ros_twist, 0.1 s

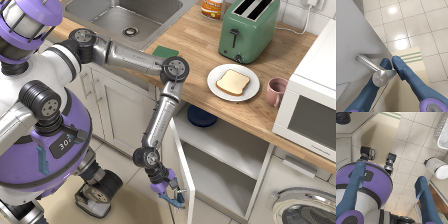R 331 -128 1143, 0 0 -100, 0 -100 0, 100. L 557 107 755, 63 0 -78, 2 -100 1, 3. Camera 885 -450 1985, -36 54 -76, 83 56 0

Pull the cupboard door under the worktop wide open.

right_twist: {linear: {x: 0.000, y: 0.000, z: 0.000}, angular: {x: 0.00, y: 0.00, z: 0.00}}
right_gripper: {position: 0.100}
left_twist: {linear: {x: -0.177, y: -0.144, z: 0.000}, angular: {x: 0.00, y: 0.03, z: -0.71}}
left_gripper: {position: 0.000}
